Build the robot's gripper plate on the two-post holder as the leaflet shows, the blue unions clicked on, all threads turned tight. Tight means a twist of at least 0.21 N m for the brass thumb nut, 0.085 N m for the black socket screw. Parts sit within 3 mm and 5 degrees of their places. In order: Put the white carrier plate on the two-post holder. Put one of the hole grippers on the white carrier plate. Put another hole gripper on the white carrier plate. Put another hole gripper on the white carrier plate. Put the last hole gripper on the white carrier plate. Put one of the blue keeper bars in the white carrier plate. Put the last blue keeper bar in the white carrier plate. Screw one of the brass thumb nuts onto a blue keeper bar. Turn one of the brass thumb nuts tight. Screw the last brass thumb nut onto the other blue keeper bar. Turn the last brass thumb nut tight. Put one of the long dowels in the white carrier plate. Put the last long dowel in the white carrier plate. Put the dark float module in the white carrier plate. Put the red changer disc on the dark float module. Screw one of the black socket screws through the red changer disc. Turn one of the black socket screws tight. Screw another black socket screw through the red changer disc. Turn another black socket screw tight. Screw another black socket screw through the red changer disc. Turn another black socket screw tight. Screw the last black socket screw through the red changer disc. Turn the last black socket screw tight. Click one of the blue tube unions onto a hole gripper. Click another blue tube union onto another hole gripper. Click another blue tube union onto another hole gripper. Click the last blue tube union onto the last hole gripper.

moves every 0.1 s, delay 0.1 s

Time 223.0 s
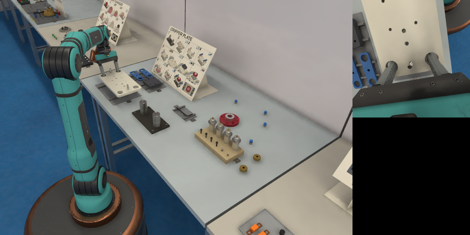C536 R411694609518595474418500443074

R545477439
R545479438
R546481438
R546483437
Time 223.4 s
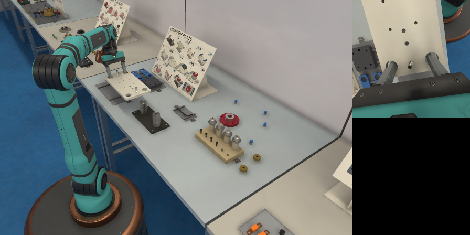C536 R425688591518595474418500443074

R546485437
R546487437
R546489437
R545494439
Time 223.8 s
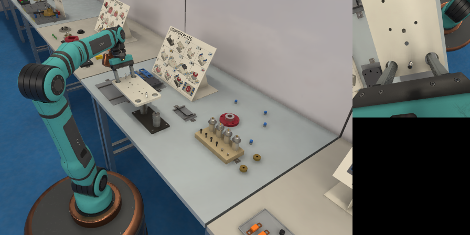C536 R439685572518595474418500443074

R541500444
R532506456496501497500
R522510469
R512508483
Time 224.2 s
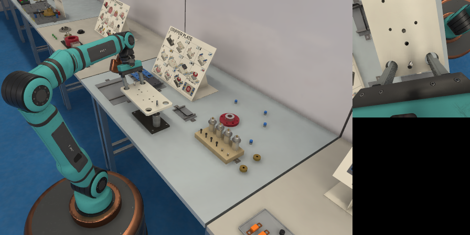C536 R451686556517595475418500443074

hold
R502499496
hold
R500496498496500497500
